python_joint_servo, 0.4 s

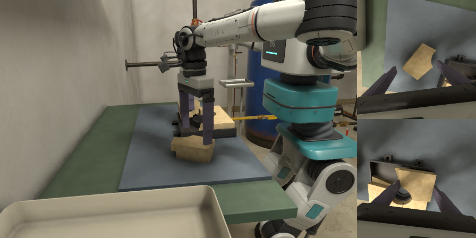R joints 104 21 -100 92 107 -83 -116, 451 -52 94, -6 5 -100, 7 -100 -5, 98. L joints 113 51 -111 105 103 -84 75, 449 248 94, 0 0 -100, 40 -92 0, 128. Torso joints 342. Base. Camera 493 883 356, 1 -94 -33, -100 1 -4
right.servo_j([1.819, 0.373, -1.753, 1.602, 1.871, -1.452, -2.026])
right.gripper.move(0.098)
left.servo_j([1.968, 0.885, -1.932, 1.836, 1.802, -1.461, 1.300])
left.gripper.move(0.128)
torso.move(0.342)
base.move(0.000, 0.000, 0.000)

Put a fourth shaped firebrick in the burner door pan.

right.servo_j([1.812, 0.370, -1.760, 1.597, 1.855, -1.452, -2.030])
right.gripper.move(0.088)
left.servo_j([1.968, 0.886, -1.932, 1.838, 1.801, -1.461, 1.301])
